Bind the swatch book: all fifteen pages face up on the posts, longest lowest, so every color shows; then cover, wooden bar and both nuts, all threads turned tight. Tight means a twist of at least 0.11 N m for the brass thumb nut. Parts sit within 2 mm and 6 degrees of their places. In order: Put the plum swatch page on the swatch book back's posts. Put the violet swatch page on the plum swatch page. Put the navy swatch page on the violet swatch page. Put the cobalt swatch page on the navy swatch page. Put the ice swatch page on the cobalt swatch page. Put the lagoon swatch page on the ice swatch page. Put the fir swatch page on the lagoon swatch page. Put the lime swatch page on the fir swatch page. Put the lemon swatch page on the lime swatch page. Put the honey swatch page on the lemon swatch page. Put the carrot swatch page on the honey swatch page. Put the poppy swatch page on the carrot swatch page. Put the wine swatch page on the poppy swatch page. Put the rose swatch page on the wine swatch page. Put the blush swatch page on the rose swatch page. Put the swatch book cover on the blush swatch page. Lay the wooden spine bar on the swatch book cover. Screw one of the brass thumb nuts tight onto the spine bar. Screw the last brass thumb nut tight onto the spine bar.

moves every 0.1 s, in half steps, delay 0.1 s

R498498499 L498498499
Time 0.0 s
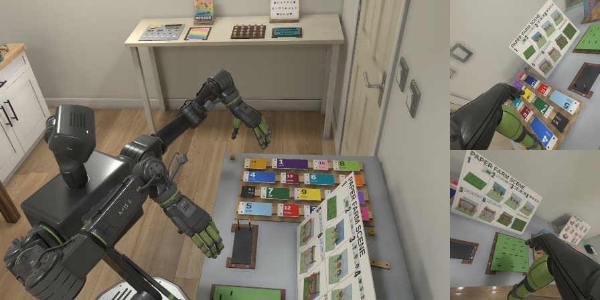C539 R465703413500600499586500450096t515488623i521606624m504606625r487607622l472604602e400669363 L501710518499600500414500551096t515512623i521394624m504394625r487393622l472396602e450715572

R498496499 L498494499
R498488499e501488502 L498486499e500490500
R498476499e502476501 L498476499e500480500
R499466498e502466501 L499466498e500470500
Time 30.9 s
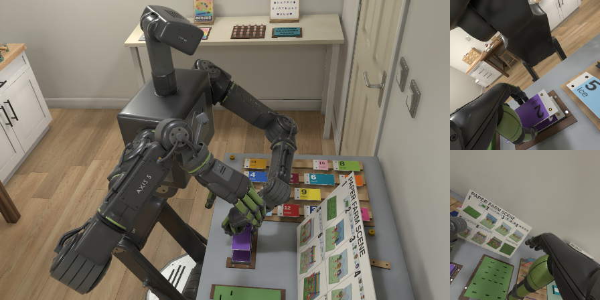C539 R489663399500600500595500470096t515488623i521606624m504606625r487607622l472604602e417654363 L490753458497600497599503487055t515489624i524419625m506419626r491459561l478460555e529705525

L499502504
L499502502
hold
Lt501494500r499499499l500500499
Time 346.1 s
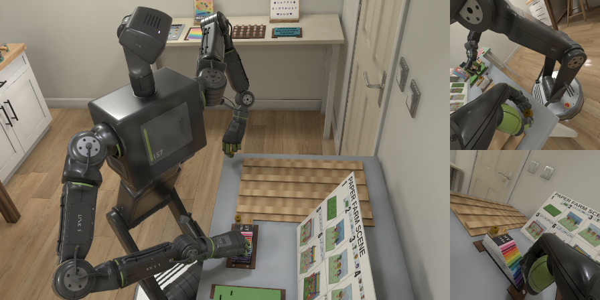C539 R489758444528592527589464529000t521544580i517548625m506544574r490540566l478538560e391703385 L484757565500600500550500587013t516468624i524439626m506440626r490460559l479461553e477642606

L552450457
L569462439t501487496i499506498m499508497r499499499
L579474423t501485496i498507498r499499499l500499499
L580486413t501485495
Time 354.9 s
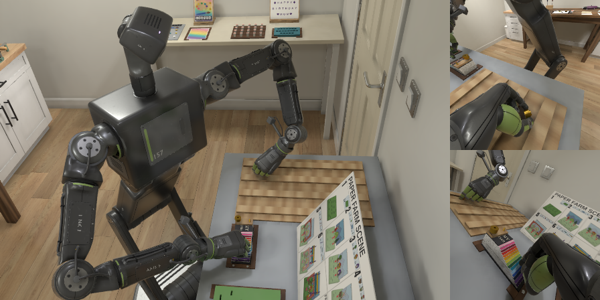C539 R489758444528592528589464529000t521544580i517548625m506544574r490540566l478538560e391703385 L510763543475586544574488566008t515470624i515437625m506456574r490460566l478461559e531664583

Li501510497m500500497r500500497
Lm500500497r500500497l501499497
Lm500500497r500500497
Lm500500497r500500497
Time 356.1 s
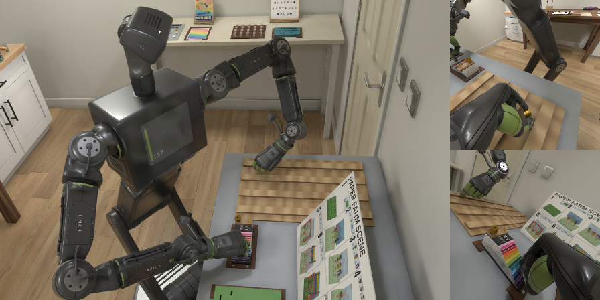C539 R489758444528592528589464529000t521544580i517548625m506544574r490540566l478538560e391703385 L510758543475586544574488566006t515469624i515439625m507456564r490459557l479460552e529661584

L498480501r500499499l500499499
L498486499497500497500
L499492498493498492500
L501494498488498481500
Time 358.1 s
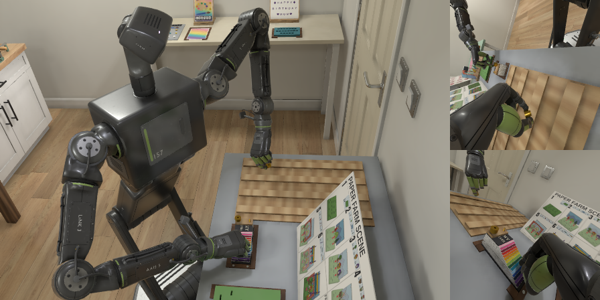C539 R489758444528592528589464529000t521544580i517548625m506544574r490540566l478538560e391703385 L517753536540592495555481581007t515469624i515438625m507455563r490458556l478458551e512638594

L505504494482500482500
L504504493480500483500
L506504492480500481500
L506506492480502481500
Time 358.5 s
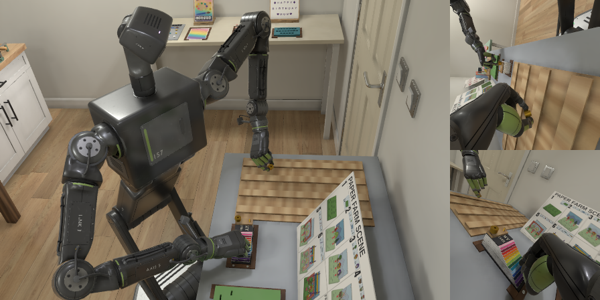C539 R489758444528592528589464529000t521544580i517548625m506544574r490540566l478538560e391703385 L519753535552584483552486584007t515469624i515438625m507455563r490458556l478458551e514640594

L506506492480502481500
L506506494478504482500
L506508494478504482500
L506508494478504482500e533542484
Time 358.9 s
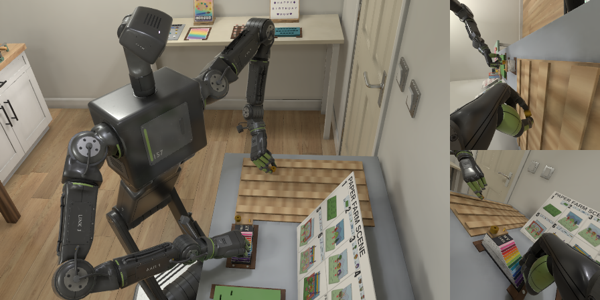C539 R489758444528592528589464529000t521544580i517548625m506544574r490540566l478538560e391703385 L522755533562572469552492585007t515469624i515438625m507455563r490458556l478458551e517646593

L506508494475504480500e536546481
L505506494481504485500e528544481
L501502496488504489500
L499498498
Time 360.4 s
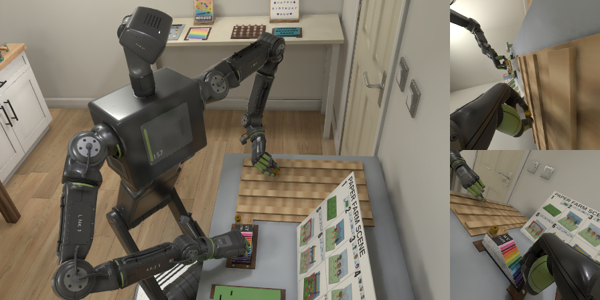C539 R489758444528592528589464529000t521544580i517548625m506544574r490540566l478538560e391703385 L524758532570554454555500584007t515469624i515439625m507455563r490458556l478458551e526659588

L498510501
L498506499
hold
hold
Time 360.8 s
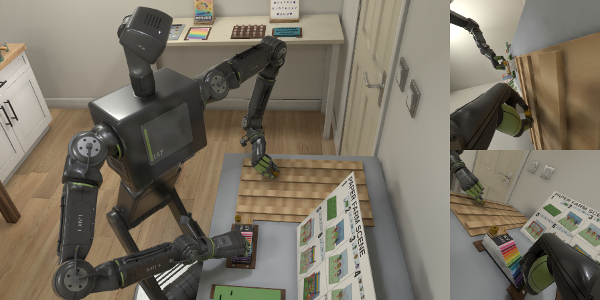C539 R489758444528592528589464529000t521544580i517548625m506544574r490540566l478538560e391703385 L524761532570555454555500584007t515469624i515438625m507455563r490458556l478458551e527661587

hold
L498500501
L498502501
L498504499
L498506499
L498506499
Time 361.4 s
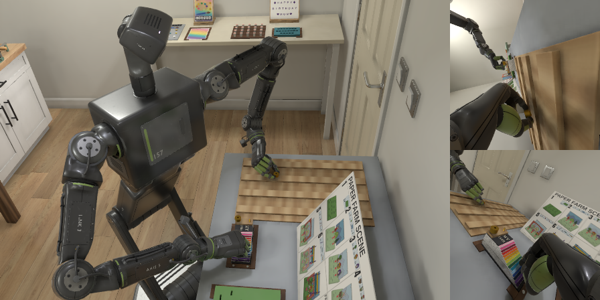C539 R489758444528592528589464529000t521544580i517548625m506544574r490540566l478538560e391703385 L524761532570554454555500584007t515469624i515438625m507455563r490458556l478458551e527662586

L499504498
L500504500
L498506501
L498496501
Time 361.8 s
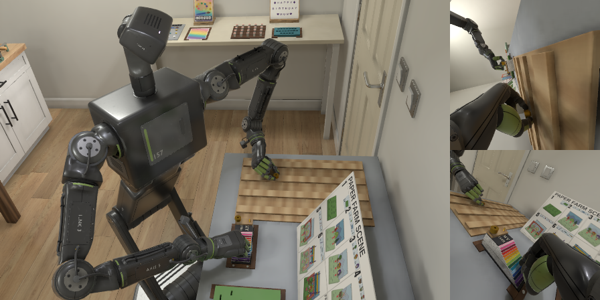C539 R489758444528592528589464529000t521544580i517548625m506544574r490540566l478538560e391703385 L524763532570554454555500584007t515469624i515438625m507455563r490458556l478458551e528664586

L498496501
hold
hold
Lt502489497i501509498r499499500
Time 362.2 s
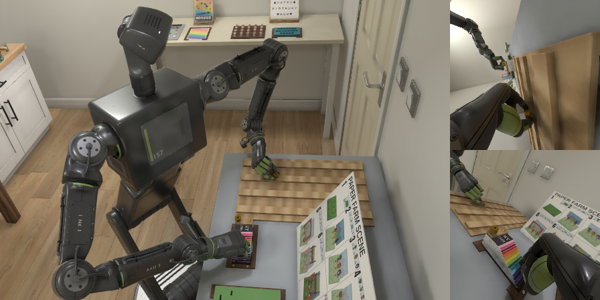C539 R489758444528592528589464529000t521544580i517548625m506544574r490540566l478538560e391703385 L524763532570555454555500584007t515469624i515439625m507455563r490458556l478458551e528664586

hold
Lt501494498i501505498r500499500
Lt500499500i500501499r501500500
Lt500502500i500499499r501501500
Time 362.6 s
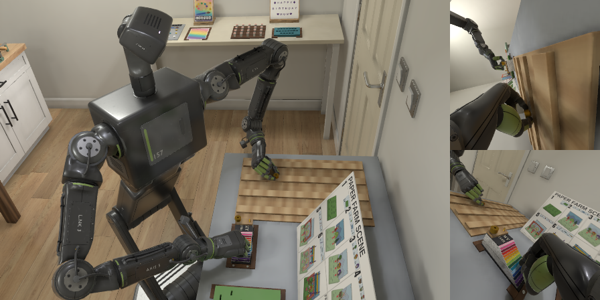C539 R489758444528592528589464529000t521544580i517548625m506544574r490540566l478538560e391703385 L524763532570554454555500584007t515468624i515438625m507455563r490457556l478458551e528664586

Lt500504500i500497500r500501500
Lt500509500i500492500m500500502r500501501l500501501
Lt500509500i500491500r500501504l500501503
Lt500506500i500494500m500500506l500501503
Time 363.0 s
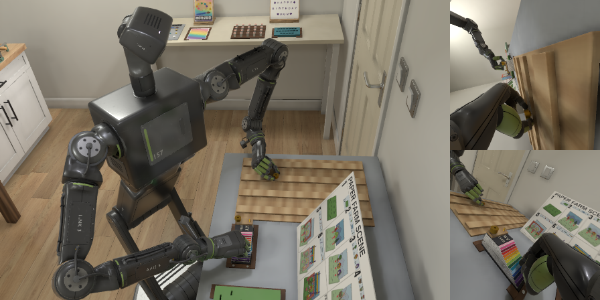C539 R489758444528592528589464529000t521544580i517548625m506544574r490540566l478538560e391703385 L524763532570555454555500584013t515473624i515434625m507455563r491458556l478459551e528664586

Lm500500506r499501507l501501506
Lm500500506l500500504
L498494501m500501505r500500504l500500502
L498488501m500501504r500500502l500500502
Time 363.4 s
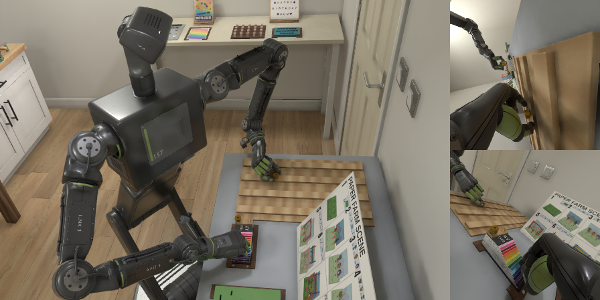C539 R489758444528592528589464529000t521544580i517548625m506544574r490540566l478538560e391703385 L524763532570555454555500584022t515479624i515428625m507455570r490460563l479460557e528664586

L498478499r500500502
L498470499
L498466499l500500501
L498472499502498501500
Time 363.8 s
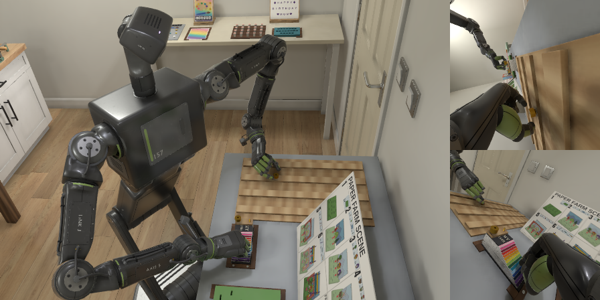C539 R489758444528592528589464529000t521544580i517548625m506544574r490540566l478538560e391703385 L524759532570554454555500584022t515479624i515428625m507456574r490460566l478460558e526659588

L499482498505496503500e493476504
L501488498508492506500l501501501e493476504
L501488496516488512500e487466506
L500484494522486516500
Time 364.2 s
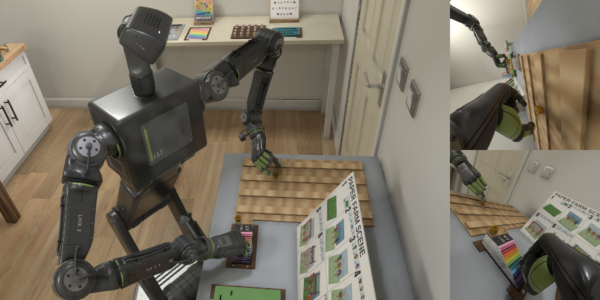C539 R489758444528592528589464529000t521544580i517548625m506544574r490540566l478538560e391703385 L524755532570557457553499585022t515479624i515428625m507456574r490460566l478460559e524654589

L498484494522486518500
L498484494520488519500
L499486496519490519500
L501488496517494520500
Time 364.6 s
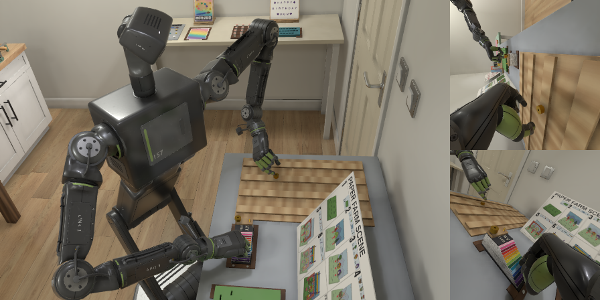C539 R489758444528592528589464529000t521544580i517548625m506544574r490540566l478538560e391703385 L524752531565572476544491589022t515479624i515428625m507456574r490460566l479461560e519645591

L501490496517496520500
L501490498514496519500
L501492498512498519500
L501494496511500522500e489492505
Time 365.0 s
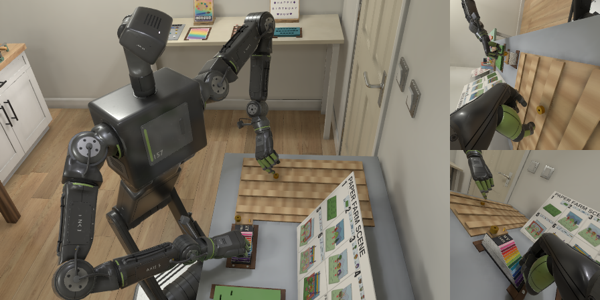C539 R489758444528592528589464529000t521544580i517548625m506544574r490540566l478538560e391703385 L524751531554583488542486590022t515479624i515428625m507456574r490460566l479461560e516639591

L501496498511500522500e476506518
L504498499511500522500e462526533
L504500499510502524500
L504500501508502527500
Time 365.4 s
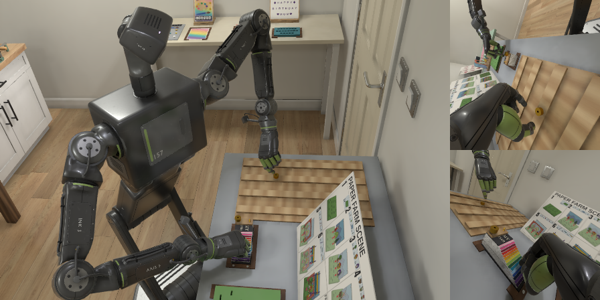C539 R489759444528592528589464529000t521544580i517548625m506544574r490540566l478538560e391703385 L524751531539592495544486589022t515479624i515428625m507456574r490460566l479461560e511640595

L501500498505502530500
L501502498506502532500
L503504497504502534500
L503502497503502530500
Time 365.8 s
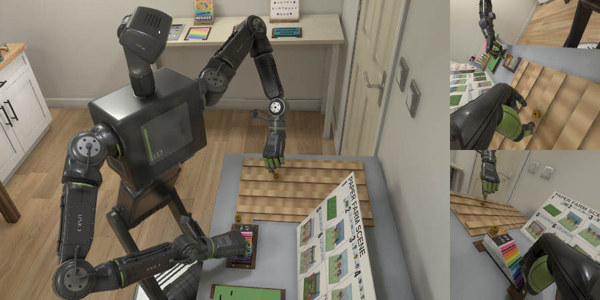C539 R489758444528592528589464529000t521544580i517548625m506544574r490540566l478538560e391703385 L525752531518598499548492587022t515479624i515428625m507456574r490460566l479461560e510647598

L504502499503502522500
L500500500500502513500
L498498499500500506500
hold
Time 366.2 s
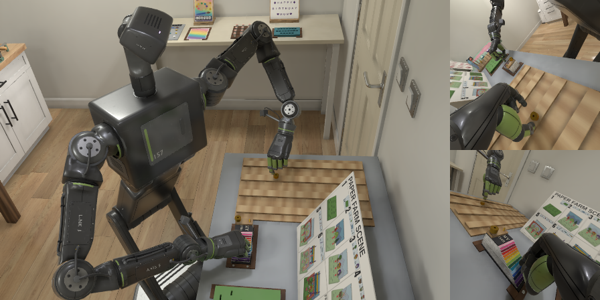C539 R489758444528592528589464529000t521544580i517548625m506544574r490540566l478538560e391703385 L525753531500600500550500586022t515479624i515428625m507456574r490460566l479461560e514651596

L498498501
hold
Li500499501
Lt500506501i501492502m499500508
Lt500517502i503483502m498492529
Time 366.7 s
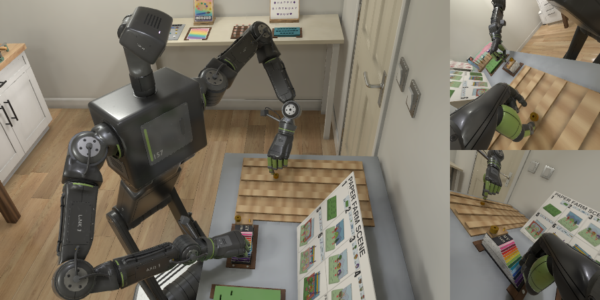C539 R489758444528592528589464529000t521544580i517548625m506544574r490540566l478538560e391703385 L525752531499600500550500587023t515479624i515427625m507456574r490460566l479461560e514652596

Lt500527500i505474500m498465546
Lt501527498i506476498m500443541
Li506484497m502448521
Lm502471503
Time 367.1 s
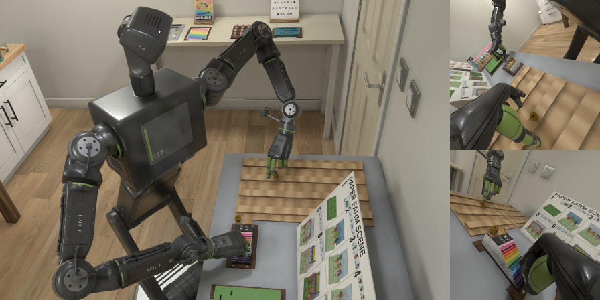C539 R489758444528592528589464529000t521544580i517548625m506544574r490540566l478538560e391703385 L525752531500600500550500587087t515508624i521398626m505414625r490460566l479461560e514652596

Lm501488499
hold
hold
hold
L498502499t500486501i500509501m500510500
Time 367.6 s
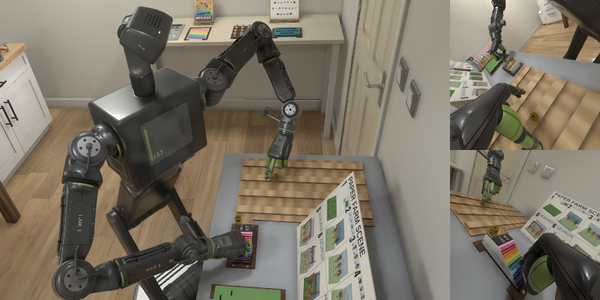C539 R489758444528592528589464529000t521544580i517548625m506544574r490540566l478538560e391703385 L525752531500600500550500587096t516512623i524394624m506394625r490460566l479461560e514652596

L498504499t499484501i500512501m500513500
L498504499t499486500i500513500m500512500
L498504499t500488500i500511500m500512500
L498506499t500486500i500512500m500512500
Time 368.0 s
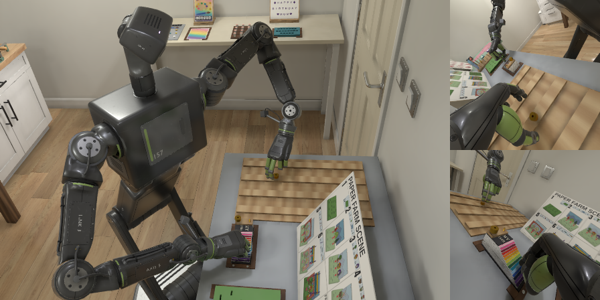C539 R489758444528592528589464529000t521544580i517548625m506544574r490540566l478538560e391703385 L525754531500600500550500587073t515496624i524408625m506407625r490460566l479461560e515652596

L499506498t500486500i500513500m500512500
L499504498499500498500t500488500i500512500m500512500
L498504499t500491500i500512500m500512500
L498504499t500496500i500507500m500508500
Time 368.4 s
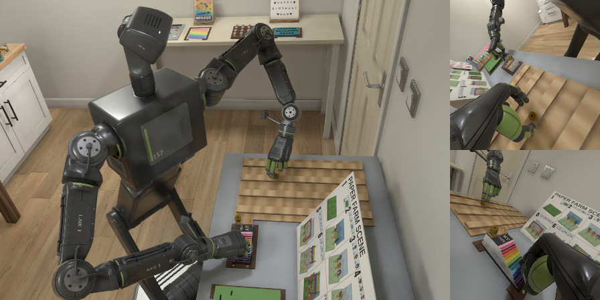C539 R489758444528592528589464529000t521544580i517548625m506544574r490540566l478538560e391703385 L525755530500600500550500587042t515480624i524424625m506423625r490460566l479461560e516653595

L498504499t500498500i500502500m500501500r500500499l500500499
L498504499t500499500i500503500m500504500r500500499l500499500
L498506499t500501500i500501500m500501500r500500499l500499500
L500506500t500497499i500503499m500503499
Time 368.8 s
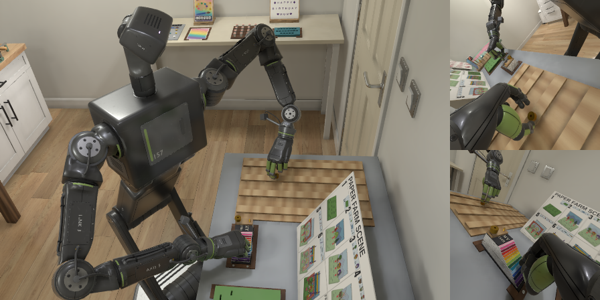C539 R489758444528592528589464529000t521544580i517548625m506544574r490540566l478538560e391703385 L525757530500600500550500587033t515477624i524429625m506429625r490460566l479461559e517653595

L499504498t500497500i500502500m500502500r500500501l500501500
L498504499t500497500m500502500r500500501l500501500
L498504499t501494499i499503500m500503500r500500498l500500498
L498504499t500501500i499500500m500499500r499500500l501500500
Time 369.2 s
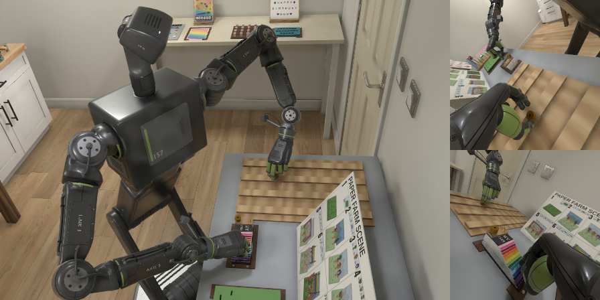C539 R489758444528592528589464529000t521544580i517548625m506544574r490540566l478538560e391703385 L525758530500600500550500587028t515474624i524432625m506431625r490460566l478461560e518654594

L498504499t500501500i500499500m500500501r500500501
L498506501m500499500r500500501l500500501
L498508501
L499508498
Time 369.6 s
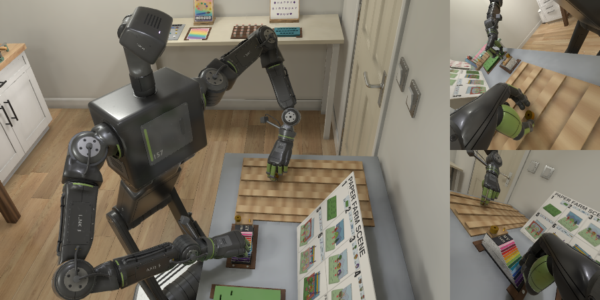C539 R489758444528592528589464529000t521544580i517548625m506544574r490540566l478538560e391703385 L525760530500600500550500587028t515474624i523431625m506431625r490460566l479461559e519655593

L499506498
hold
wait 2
Lt500496500i500505500m500504500
hold
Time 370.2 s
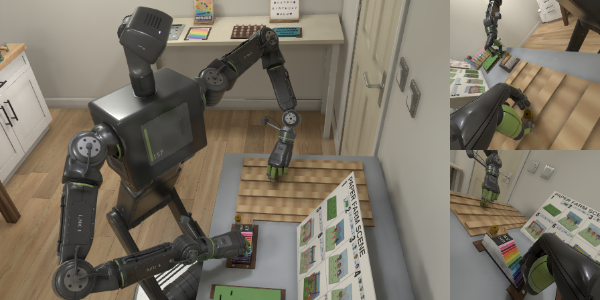C539 R489758444528592528589464529000t521544580i517548625m506544574r490540566l478538560e391703385 L525761530500600500550500587028t515474624i524431625m506431625r490460566l478461559e520656593

Li500505500m500504500
Lt500497500i500505500m500504500
Lt500497500i500505500m500504500
Li500505500m500504500
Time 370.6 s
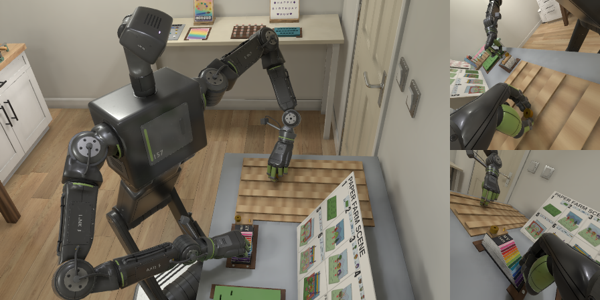C539 R489758444528592528589464529000t521544580i517548625m506544574r490540566l478538560e391703385 L525761530500600500550500587019t515471624i524437625m506436625r490460566l478461559e520656593

Lt500502500i500500499m500504500
Lm500504500
Li500499500m500505500
Lt500495499i500503500m500500499
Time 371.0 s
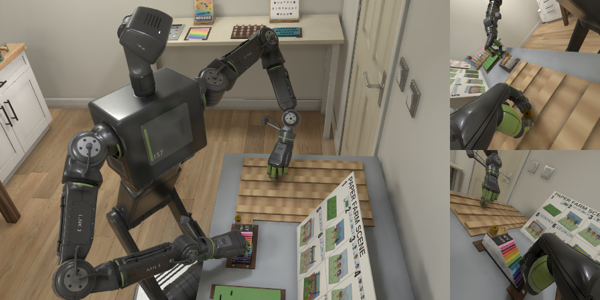C539 R489758444528592528589464529000t521544580i517548625m506544574r490540566l478538560e391703385 L525761530500600500550500587017t515472624i524439625m506441625r490460566l478461559e520656593

Lt501491498i499505499m500501498r500500497l501500498
Lt500492499i499504499m500500499
Lm500502499r500500497l501500497
Lt501493499i499504499m500503499r500500497
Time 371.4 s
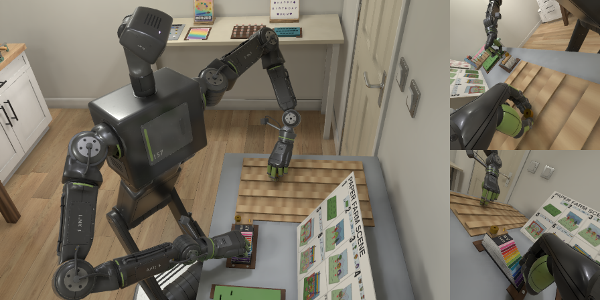C539 R489758444528592528589464529000t521544580i517548625m506544574r490540566l478538560e391703385 L525761530500600500550500587015t515470624i524440625m506441624r490460564l479461558e520656593

Lt501492498i499505499l501500498
Lr500500497l500500498
Lt501491498i499506498m500504499l500500498
L498496499r500499497l500500498
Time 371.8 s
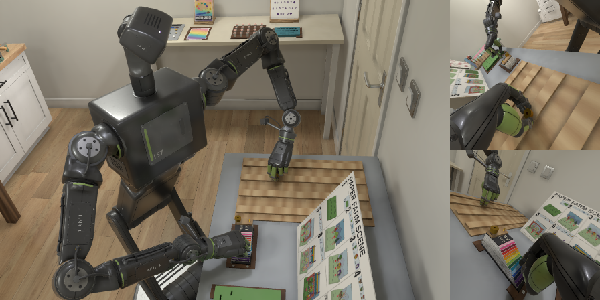C539 R489758444528592528589464529000t521544580i517548625m506544574r490540566l478538560e391703385 L525761530500600500550500587014t515469624i523440626m506441625r490460561l479461555e520656593

L498492499
L496484499r500499498l500499498
L496476499
L493468492
